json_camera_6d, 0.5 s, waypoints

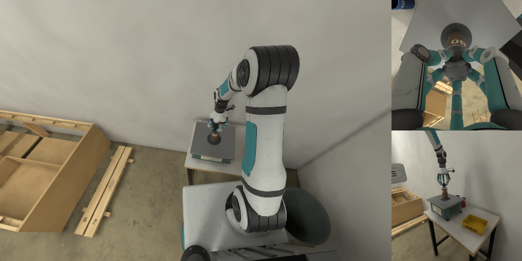R 132 -28 936, 0 57 82, -43 74 -52, 39, tips 0 -30 147, 27 -9 147, 15 22 146, -15 22 146, -29 -9 147. Base. Camera 1061, 0 -57 -82
{"arm": {"position": [0.132, -0.028, 0.936], "rotation": [0.903, 0.350, -0.248, -0.429, 0.742, -0.515], "gripper": 0.039, "thumb": [0.000, -0.030, 0.147], "index": [0.027, -0.009, 0.147], "middle": [0.015, 0.022, 0.146], "ring": [-0.015, 0.022, 0.146], "little": [-0.029, -0.009, 0.147]}, "base": [0.000, 0.000, 0.000]}

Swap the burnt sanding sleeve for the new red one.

{"arm": {"position": [0.132, -0.030, 0.934], "rotation": [0.995, 0.078, -0.061, -0.099, 0.817, -0.568], "gripper": 0.025, "thumb": [0.000, -0.014, 0.139], "index": [0.006, -0.006, 0.136], "middle": [0.009, 0.008, 0.139], "ring": [-0.010, 0.007, 0.139], "little": [-0.007, -0.005, 0.137]}, "base": [0.000, 0.000, 0.000]}
